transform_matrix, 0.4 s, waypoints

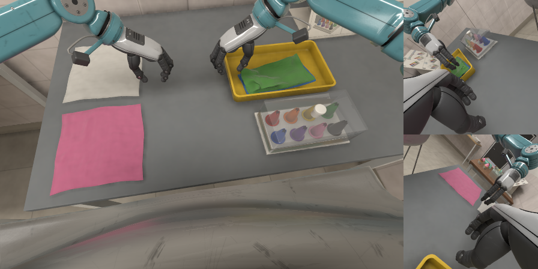R 487 -146 132, 0 0 -100, 1 100 0, 35, tips 15 22 124, 21 71 125, 4 72 125. L 489 66 130, 0 0 -100, 1 100 0, 34, tips 15 -22 125, 21 -71 126, 4 -71 125. Base. Head -9 66. Camera 118 -9 544, 41 -6 -91, -15 -99 0
right matrix: -1.000 0.014 -0.001 0.487 0.014 1.000 0.003 -0.146 0.001 0.003 -1.000 0.132; gripper: 0.035; thumb: 0.015 0.022 0.124; index: 0.021 0.071 0.125; middle: 0.004 0.072 0.125
left matrix: -1.000 0.012 -0.004 0.489 0.012 1.000 0.001 0.066 0.004 0.001 -1.000 0.130; gripper: 0.034; thumb: 0.015 -0.022 0.125; index: 0.021 -0.071 0.126; middle: 0.004 -0.071 0.125
base: 0.000 0.000 0.000
head: -0.150 1.149

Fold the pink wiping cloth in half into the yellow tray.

right matrix: -1.000 0.014 -0.001 0.488 0.014 1.000 0.003 -0.146 0.001 0.003 -1.000 0.132; gripper: 0.034; index: 0.021 0.072 0.125
left matrix: -1.000 0.012 -0.005 0.490 0.012 1.000 0.001 0.066 0.005 0.001 -1.000 0.130; thumb: 0.015 -0.021 0.125; middle: 0.004 -0.072 0.126
base: 0.001 0.113 0.000
